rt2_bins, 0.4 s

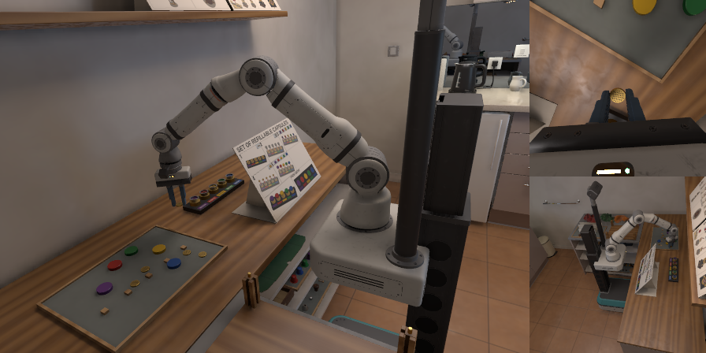R 651 171 103, 0 0 -100, 83 56 0, 24. Base. Camera -135 900 625, 47 -79 -40, -87 -48 -8

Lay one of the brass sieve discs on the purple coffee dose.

0 143 88 128 129 128 186 210 128 128 128
